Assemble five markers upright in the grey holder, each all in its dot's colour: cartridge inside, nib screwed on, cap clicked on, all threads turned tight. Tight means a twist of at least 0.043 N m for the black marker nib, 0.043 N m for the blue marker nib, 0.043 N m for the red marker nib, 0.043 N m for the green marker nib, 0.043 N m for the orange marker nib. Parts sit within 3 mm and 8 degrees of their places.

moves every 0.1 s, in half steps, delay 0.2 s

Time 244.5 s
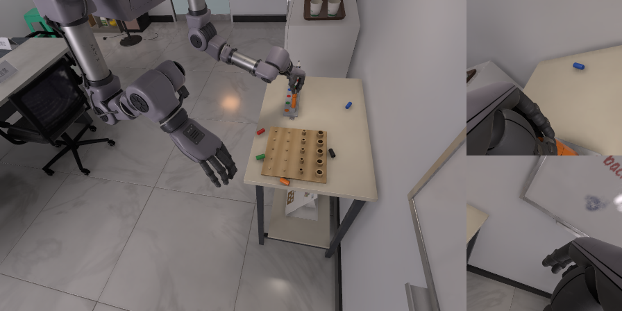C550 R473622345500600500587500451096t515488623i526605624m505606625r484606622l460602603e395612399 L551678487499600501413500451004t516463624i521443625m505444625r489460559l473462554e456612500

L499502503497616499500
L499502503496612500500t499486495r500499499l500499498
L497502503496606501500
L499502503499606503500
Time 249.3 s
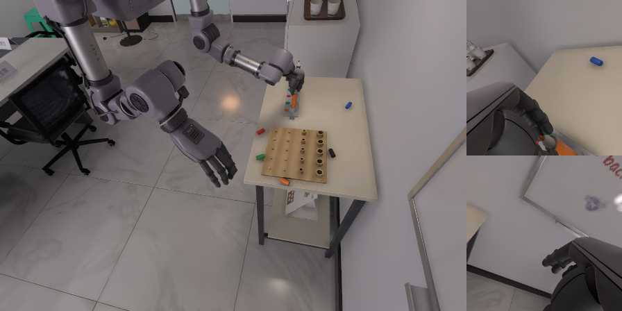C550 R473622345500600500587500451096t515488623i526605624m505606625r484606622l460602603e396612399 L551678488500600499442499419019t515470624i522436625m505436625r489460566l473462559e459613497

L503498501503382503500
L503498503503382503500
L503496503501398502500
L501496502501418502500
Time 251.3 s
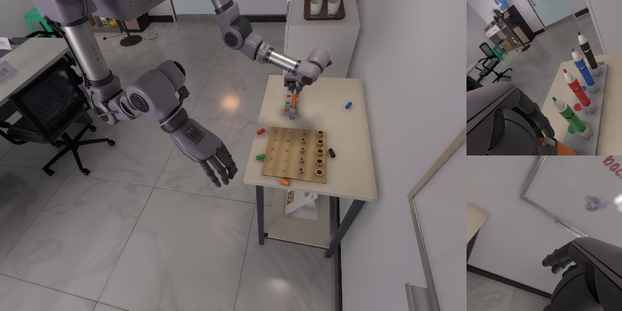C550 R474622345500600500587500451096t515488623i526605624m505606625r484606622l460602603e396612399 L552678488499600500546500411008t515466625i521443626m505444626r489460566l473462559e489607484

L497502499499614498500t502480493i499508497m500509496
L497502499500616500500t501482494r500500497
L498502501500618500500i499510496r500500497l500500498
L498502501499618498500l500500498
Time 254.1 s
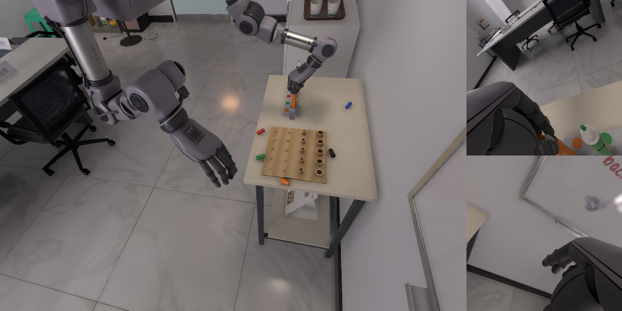C550 R474622345500600500587500451096t515488623i526605624m505606625r484606622l460602603e396612399 L552678488500600500598500519002t519461624i522441626m505449624r488457555l472459551e504600498

L499498503501498502500t496493497i500506498m500501499
L499500503501496502500t500501500i500499500m500499500
hold
L499498503500496500500m500499500
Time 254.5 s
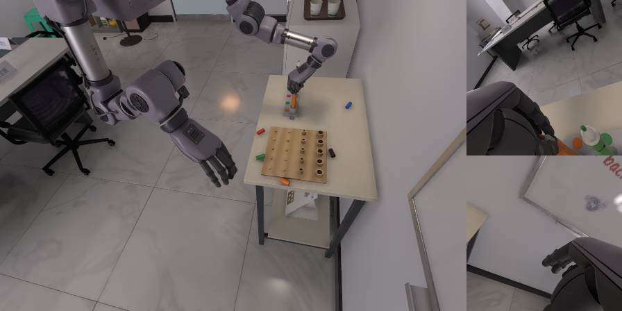C550 R474622345500600500587500451096t515488623i526605624m505606625r484606622l460602603e395612399 L552678488500600500598500520003t519462624i522440626m505449624r488457555l472459551e504600498

L498498501500492500500t500501500i500500499m500498500
L500498500500490500500t500501500i500499500m500497500
L500496500500476500500t500505500i500496500m500492501r500501501l500501501
L500490500500454500500t498507500i501494500m500487501r500501505l500501504
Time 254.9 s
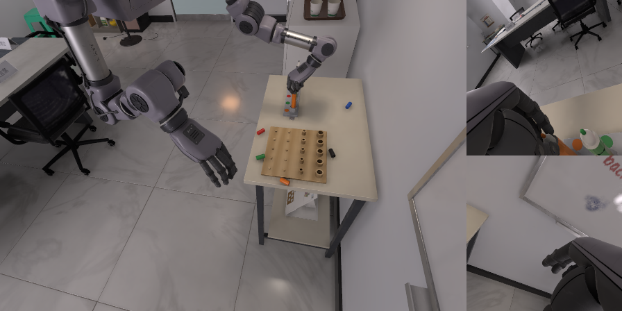C550 R473622345500600500587500451096t515488623i526605624m505606625r484606622l460602603e395612399 L552678488500600500597500524007t519464624i522438626m505447624r488457555l472459551e504601500

L499480503500424500500t497506500i500496499m500490501r500501505
L499468503499400498500t497503500i500500499m500495500r500501505l500501504
L497462503500386500500i500503500r500501505l500501504
L497464503498380501500t499500500r500501505l500501504
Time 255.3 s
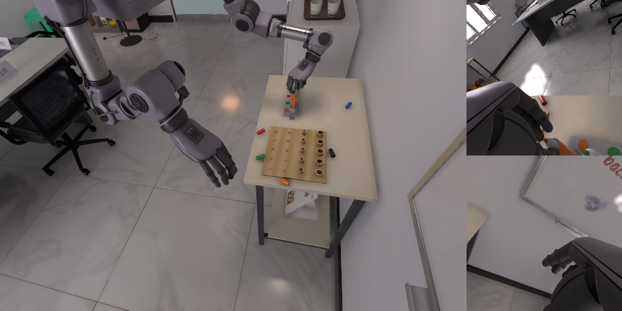C550 R474622345500600500587500451096t515488623i526605624m505606625r484606622l460602603e395612399 L552675489500600501580500559021t517470624i522433625m505436625r488458560l472460554e501602509

L498476505497380499500r500501504l500501504
L499488509497378499500
L500496515497380499500l500501501
L505496517497384497500
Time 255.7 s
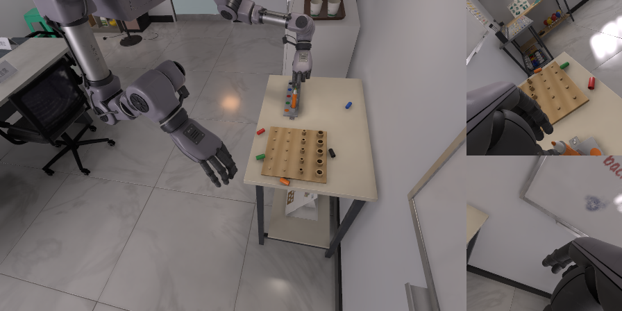C550 R474622345500600500587500451096t515488623i526605624m505606625r484606622l460602603e395612399 L551669490500600502507498600020t515470624i522436626m505436625r489460565l473462559e485600535

L506496521499382496500
L507496523499386498500
L507496523501384497500
L508496525501382497500
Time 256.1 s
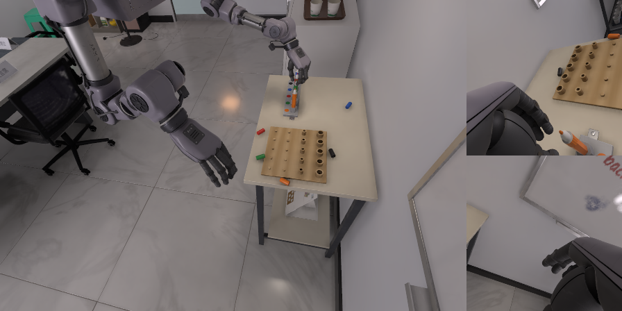C550 R473622345500600500587500451096t515488623i526605624m505606625r484606622l460602603e395612399 L552669495498600500424498565020t515470624i522436626m505436625r489460566l473462559e464600542

L507498523501382497500
L508498520503378497500
L508498514503380497500
L506498510504378499500
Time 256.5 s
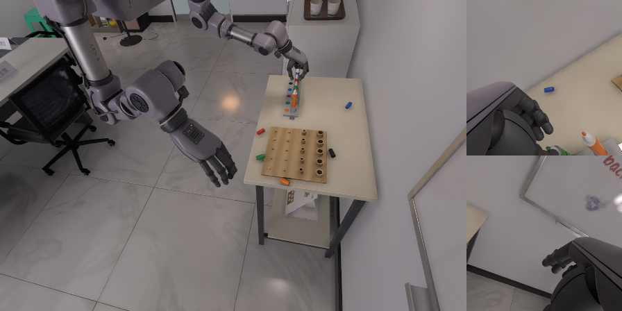C550 R473622345500600500587500451096t515488623i526605624m505606625r484606622l460602603e396612399 L554668500498600499401498486020t515470624i522436626m505436625r489460566l473463559e455607527

L505500507504380499500
L505504502504378499500
L504514499503378501500
L504524499503380501500
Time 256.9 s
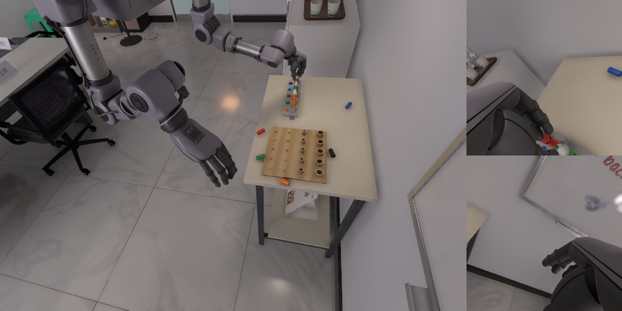C550 R473622345500600500587500451096t515488623i526605624m505606625r484606622l460602603e396612399 L555668501500600499447499415020t515470624i522436626m505436625r489460566l473463559e464612507

L504530500503380501500
L503532501503378501500
L501526502501386502500
L501516502501402502500
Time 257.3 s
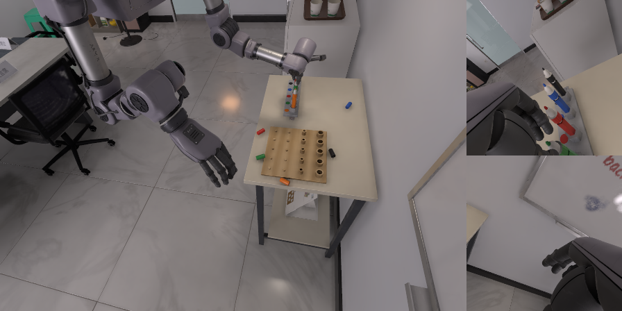C550 R473622345500600500587500451096t515488623i526605624m505606625r484606622l460602603e396612399 L555674501501600499519499402020t515470624i522436626m505436625r489460566l473463559e479611497

L501508502501430502500
L500502500501464502500
hold
hold
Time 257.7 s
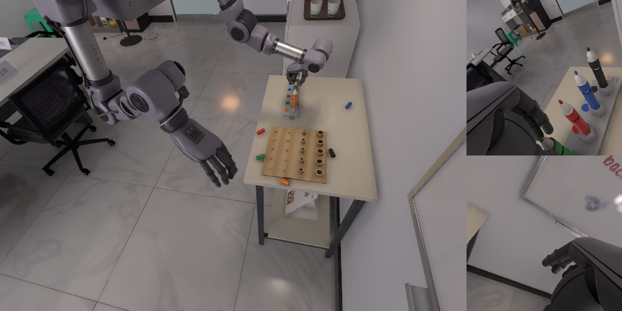C550 R474622345500600500587500451096t515488623i526605624m505606625r484606622l460602603e395612399 L555677502500600500573500432020t515470624i522436626m505436625r489460566l473463559e497604494

hold
L500500500500504500500t500497500i500504499m500502500
L499500498500506500500t500495500i499506499m500504500
L499500498500506500500i499506500
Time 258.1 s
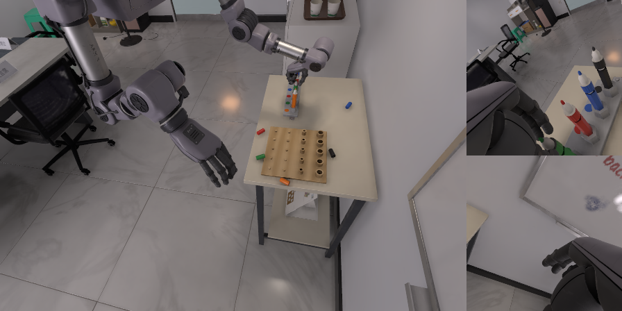C550 R474622345500600500587500451096t515488623i526605624m505606625r484606622l460602603e395612399 L555677502500600500573500432019t515470624i522437626m505436625r489460566l473463559e497604494

L500500500500506500500t500496500m500504500
L500500500500506500500t500496500i500504500m500504500
L500500500500512500500t500496500i499506500m500504500
L500500500500532500500t500501500i500501500m500504501
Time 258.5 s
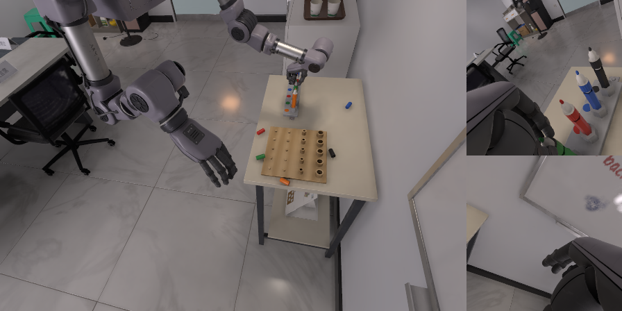C550 R474622345500600500587500451096t515488623i526605624m505606625r484606622l460602603e395612399 L555677502500600500570500429010t515466624i521442626m505440625r489460566l473463559e497604494

L499502498500556500500t500497499i500502499m500501500
L497502497498586501500t501491497i500503498m500502498r500500499l500500499
L497502497500606500500t501485495i500506497m500503497r500500497l500500497
L497502499500618500500t501484495i499508497m500505497
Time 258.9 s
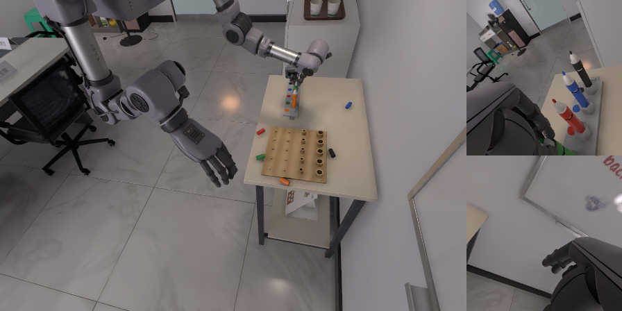C550 R474622345500600500587500451096t515488623i526605624m505606625r484606622l460602603e396612399 L555677501500600500537500407007t515465624i521443625m505443625r489460566l473463559e488608494

L497502499499624498500t501486495m500506497r500500497
L498500501499624498500t501487496r500500497l500500498
L496500501499622498500l500500498
L496500501499624498500r500500497l500500498
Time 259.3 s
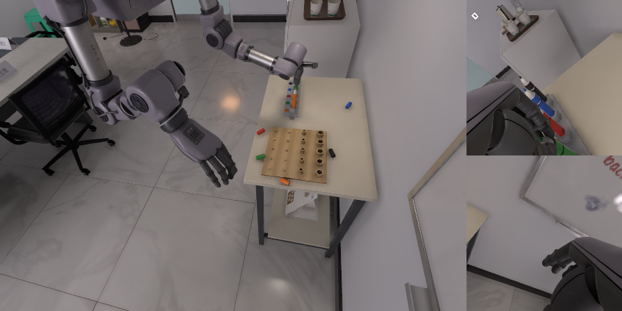C550 R473622345500600500587500451096t515488623i526605624m505606625r484606622l460602603e395612399 L555677501499600500454500411005t515463624i521444625m505443625r489460562l473463556e467612503

L496500501499624498500r500499497l500499498
L497502503497622499500
L499502503498618501500r500499498l500499498
L499500503498612501500
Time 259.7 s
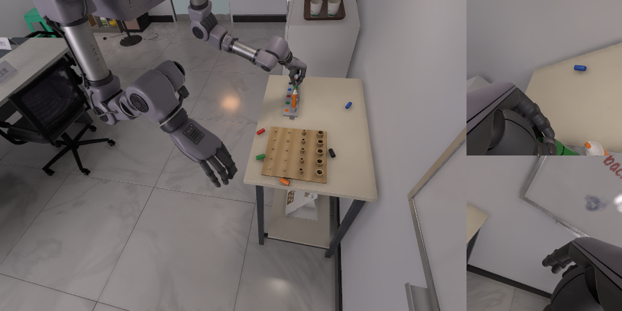C550 R473622345500600500587500451096t515488623i526605624m505606625r484606622l460602603e395612399 L554677501499600501405500469005t515463624i521444625m505443625r488459559l473462554e457610517

L499500503497606499500r500499498l500499498
L500500504496600500500
L500500504496600501500
L501502502499598503500
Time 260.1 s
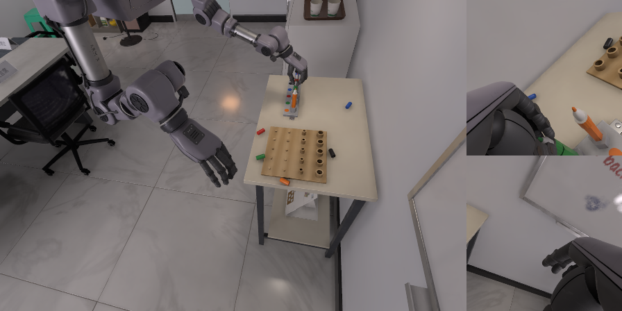C550 R473622345500600500587500451096t515488623i526605624m505606625r484606622l460602603e395612399 L554677502500600501416500554005t515463624i521444625m505443625r488458556l472461552e462601540

L501502502499602503500
L501500502499606503500
L500500504497610503500
L501502502497618503500
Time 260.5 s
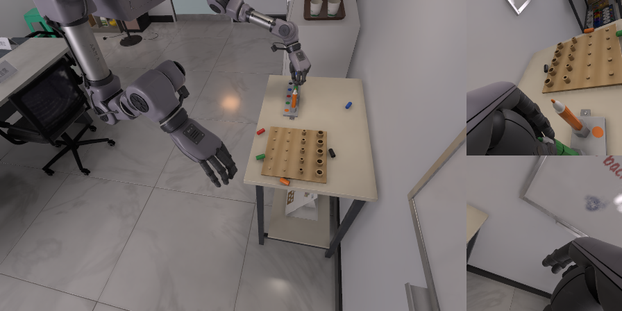C550 R474622345500600500587500451096t515488623i526605624m505606625r484606622l460602603e395612399 L554677502501600502473499596005t515463624i521444625m505443625r488458556l472461551e479596545

L503500501499624503500
L502500499501622502500
L501502497501624504500
L501500497501620504500
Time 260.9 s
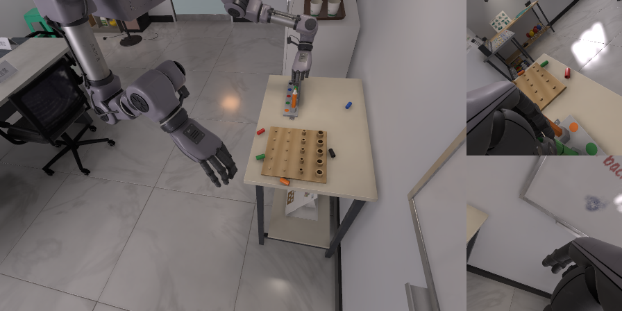C550 R473622345500600500587500451096t515488623i526605624m505606625r484606622l460602603e396612399 L555677503502600500555499583005t515463624i521444625m505443624r488458556l472461551e497598528

L501500497501610504500
L499500498503590503500
L499498498503556501500
L499498498503522501500
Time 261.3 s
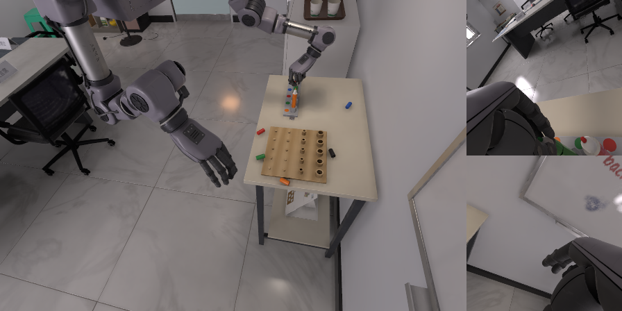C550 R474622345500600500587500451096t515488623i526605624m505606625r484606622l460602603e396612399 L555677502500600499598500520005t515463624i521444625m505443624r488458556l472461551e507598507

Lt500489496i499507498m500505498r500499500l500499499
Lt500492497i500505498m500504499
L501500497500500500500
Lt500494498i500504499m500503499
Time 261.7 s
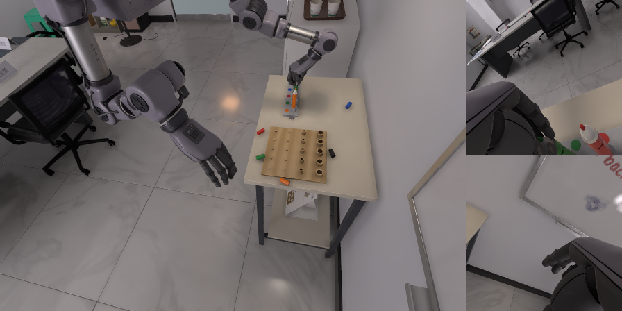C550 R473622345500600500587500451096t515488623i526605624m505606625r484606622l460602603e396612399 L555677502500600500599500511005t515463624i521444625m505442625r488457556l472460551e507598504

L500500500500498500500t500498500i500501500m500501500
L500500500500494500500t500500501i500499500m500499500
L500500500500492500500t500501500
L500500500500486500500i500499500
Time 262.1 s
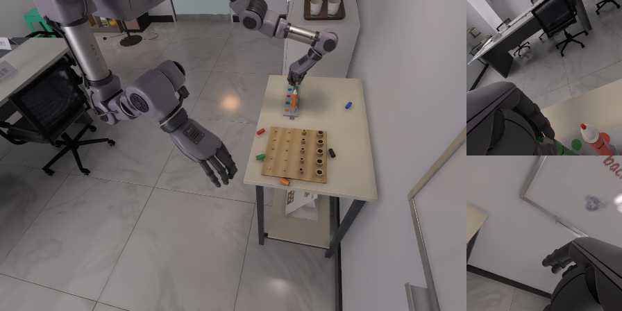C550 R473622345500600500587500451096t515488623i526605624m505606625r484606622l460602603e395612399 L555677502500600500599500513007t515464625i521443626m505442625r488457556l472460550e507598504

L498500501500464500500t500501499i500499500m500499499
L499500503500440500500t500503499i500496500m500496499
L500502504500410500500t500506500i501492500m500493500r500502503l500502503
L499500503500390500500t500505501i501494500r500501505l501503505
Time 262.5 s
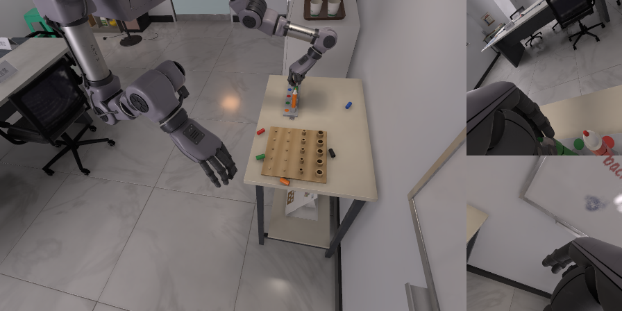C550 R473622345500600500587500451096t515488623i526605624m505606625r484606622l460602603e395612399 L555677502500600501593500537010t515466624i521441625m505440624r488457556l472460550e506598510

L497500503500380500500t500503501i500497500m500498501r500501505l501502506
L496500501497378499500r500501506l500501505
L496500500497378499500r500501505l500500504
L495498498497380499500m500501500r500501504l500500503
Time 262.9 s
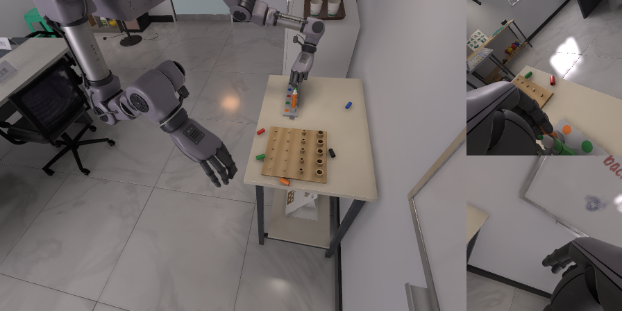C550 R474622345500600500587500451096t515488623i526605624m505606625r484606622l460602603e395612399 L555678502500600502546498589021t515470625i522435625m505435625r488458561l473462556e498598526

L497498497497386499500
L499500496499392496500
L500500496499396496500
L498500494499398496500
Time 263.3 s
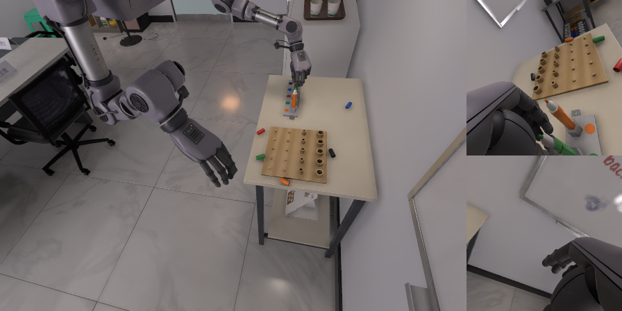C550 R473622346500600500587500451096t515488623i526605624m505606625r484606622l460602603e395612399 L554677502498600501456498590020t515470625i522436625m505436625r489460565l473462559e475596545

L499498496499400496500
L500498496501398497500
L501500497501398497500
L503500497503392497500
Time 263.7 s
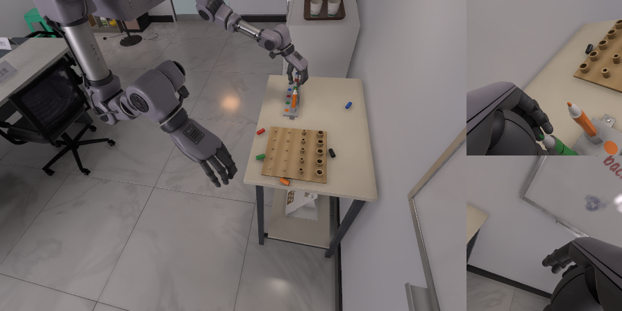C550 R473622345500600500587500451096t515488623i526605624m505606625r484606622l460602603e395612399 L554677502498600500407499537020t515470625i522436625m505436625r489460565l473462559e460603537

L503500497504382499500
L503500497502378499500
L506500498502376499500
L504500499504378499500
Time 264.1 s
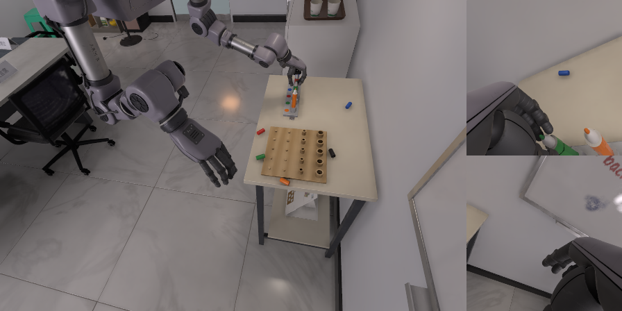C550 R473622345500600500587500451096t515488623i526605624m505606625r484606622l460602603e396612399 L554677501499600499405498468020t515470625i522436625m505436625r489460565l473462559e456608523

L504498499504378500500
L504498499503378501500
L504498500503378501500
L503498501503378501500
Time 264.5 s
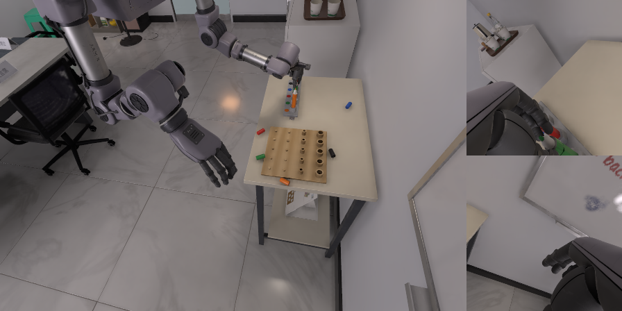C550 R473622345500600500587500451096t515488623i526605624m505606625r484606622l460602603e396612399 L555678501500600499464499407020t515470625i522436625m505436625r489460565l473462559e466612504

L501496502503378503500
L501496502501392504500
L501496502501412504500
L499498503501444502500
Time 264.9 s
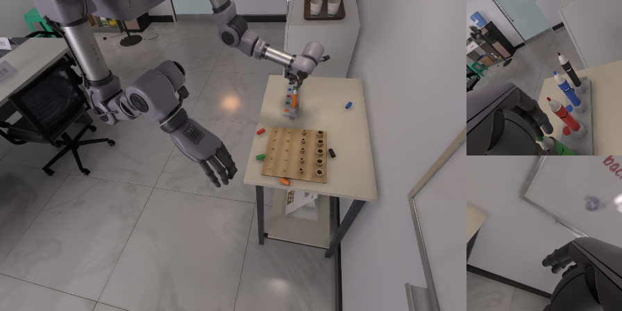C550 R474622345500600500587500451096t515488623i526605624m505606625r484606622l460602603e395612399 L555677501501600500554499416020t515470625i522436625m505436625r489460565l473462559e492607494

L500498500
hold
L499500498501500502500
hold
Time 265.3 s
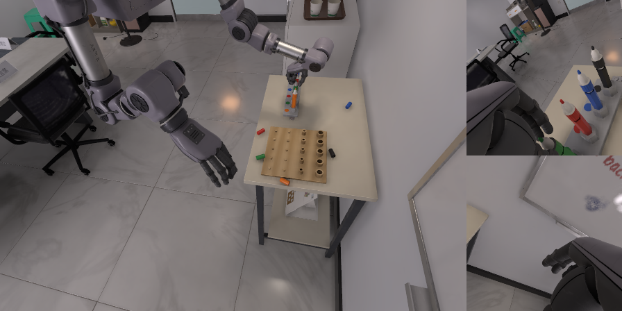C550 R473622345500600500587500451096t515488623i526605624m505606625r484606622l460602603e395612399 L555677502500600500573500432020t515470625i522436625m505436625r489460565l473462559e497604494

hold
L500500500500502500500t500497500i500502500m500501500
L500500500500504500500t500494500i500505500m500505500
L500500500500506500500t500494500
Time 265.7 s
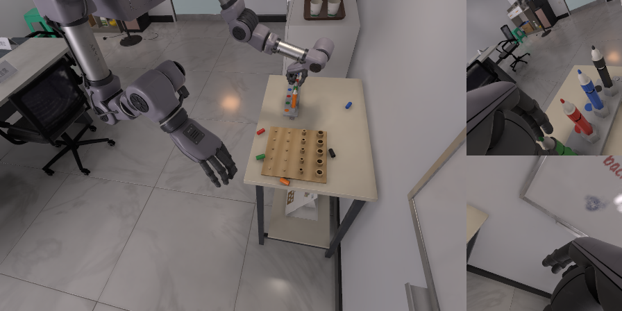C550 R473622345500600500587500451096t515488623i526605624m505606625r484606622l460602603e395612399 L555677502499600500573501432020t515470625i522436625m505436625r489460565l473462559e498604494

L500500500500506500500t500494500i499506500m500505500
L500500500500506500500t500494500i499506500m500505500
L500500500500512500500t500498500i499506500m500505500
L498502501500532500500t501495498i500502499m500502499
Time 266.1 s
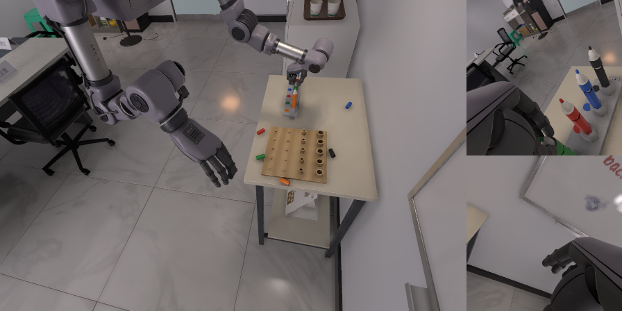C550 R473622345500600500587500451096t515488623i526605624m505606625r484606622l460602603e395612399 L555677501500600500570501429008t515464625i521441626m505441626r489460565l473462559e497604494

L497502499500556500500t501489496i500504498m500503498r500500499l500500499
L497502497500586500500t502483494i500505497m500504497r500500497l500500497
L499502498499608498500i499507497m500506497
L497502499499620498500t501484495i499508497m500507497r500500497
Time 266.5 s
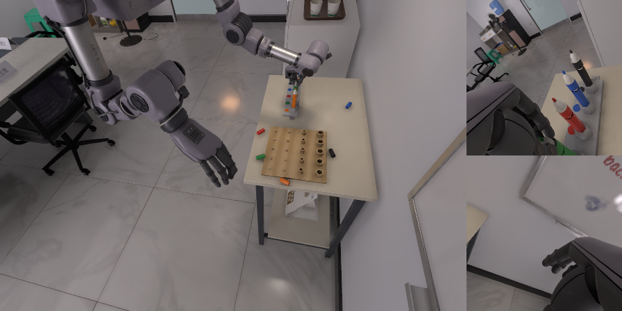C550 R474622345500600500587500451096t515488623i526605624m505606625r484606622l460602603e396612399 L555677501499600500538500407006t515463625i521442626m505442625r489460564l473462558e488608494

L498500501500620500500t501485495r500500497l500500498
L497502499500622500500l500500498
L496502501499620498500r500500497l500500498
L496500501499620498500r500499497l500499498
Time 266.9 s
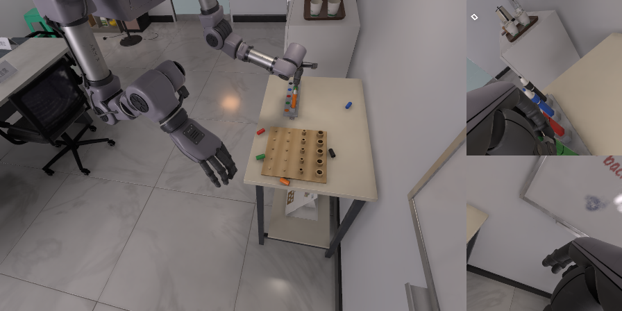C550 R473622345500600500587500451096t515488623i526605624m505606625r484606622l460602603e395612399 L555677501499600500463500407005t515462625i521443625m505442625r489459561l473462556e472612500

L496500501497622499500
L499502503497622499500r500499498l500499498
L499502503497622499500
L497500503497612499500r500499498l500499498
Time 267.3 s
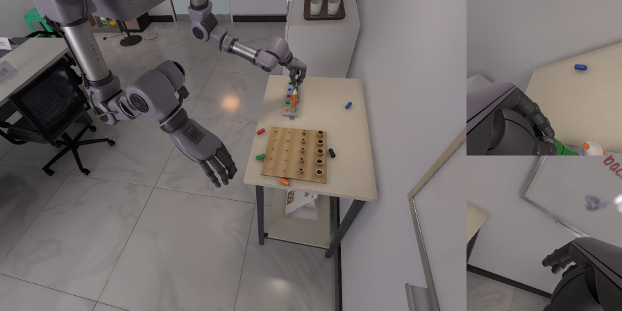C550 R473622345500600500587500451096t515488623i526605624m505606625r484606622l460602603e395612399 L554677501499600501402499479005t515462625i521443625m505443625r488459558l473461553e456609522

L497500503498602501500
L499502503498598501500
L501502502496598501500
L501500504496598501500
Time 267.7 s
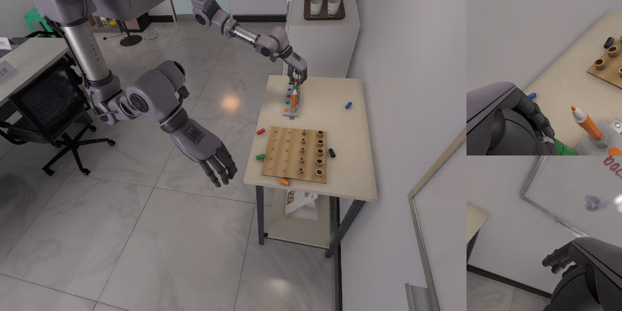C550 R473622345500600500587500451096t515488623i526605624m505606625r484606622l460602603e395612399 L554677501500600502415499553005t515462625i521443625m505443625r488458556l472461551e462601539

L500500504499600503500
L501502502499606503500
L503502501497612503500
L503500501497618503500
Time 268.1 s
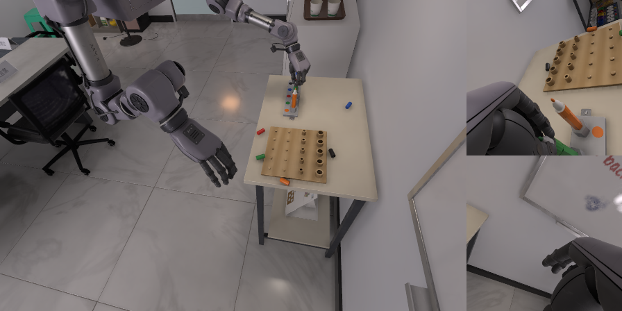C550 R474622345500600500587500451096t515488623i526605624m505606625r484606622l460602603e395612399 L554678502501600502471499596005t515462625i521443625m505443625r488458556l472460551e478596544

L500500500499620503500
L502500499499624503500
L502500499501622504500
L502500499501624504500
